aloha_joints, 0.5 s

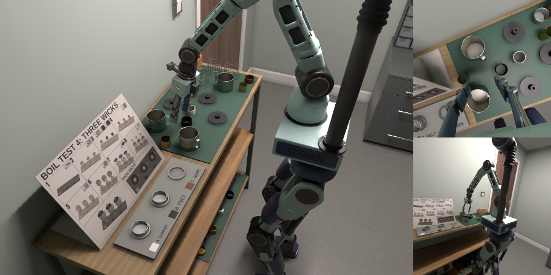R joints -23 23 -12 120 4 27 17, 480 88 127, 19 -1 -98, -12 -99 -1, 68. Torso joints 416. Base. Camera -32 1083 1004, 28 -69 -67, -93 -38 0
[-0.403, 0.401, -0.205, 2.101, 0.062, 0.467, 0.291, 0.49, 0.416, 0.000, 0.000, 0.000]

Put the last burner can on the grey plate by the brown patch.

[-0.283, 0.515, -0.405, 1.902, 0.117, 0.568, 0.518, 0.49, 0.416, 0.000, 0.000, 0.000]
